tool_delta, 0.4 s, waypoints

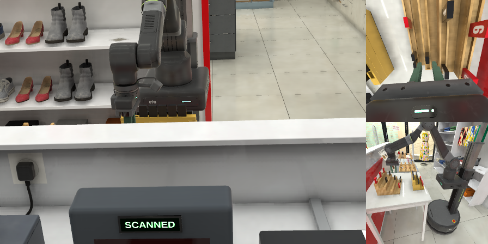R -178 619 1369, 0 100 1, -12 1 -99, 26. Base. Camera 751, -2 40 92, 100 5 0

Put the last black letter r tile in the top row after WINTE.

R500501551499500500500 B500500500
